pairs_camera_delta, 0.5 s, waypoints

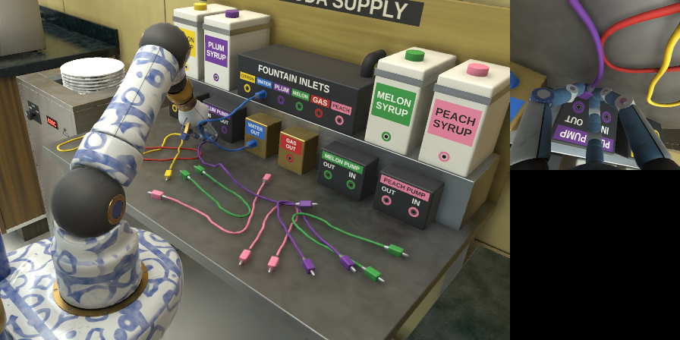R -147 -102 1405, 28 55 78, -74 -39 54, 7, tips 0 -25 145, 3 2 146, -6 2 149. Base. Camera 648, 4 -87 -49

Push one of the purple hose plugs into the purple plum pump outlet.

position x=+12 y=-21 z=+13 rotation rx=+0.6 ry=-0.8 rz=-1.3 grip=+25 thumb thumb_x=+0 thumb_y=+27 thumb_z=-14 index index_x=-33 index_y=-19 index_z=-33 middle middle_x=+38 middle_y=-21 middle_z=-37 | base forward=+0 left=+0 turn_left=+0.0
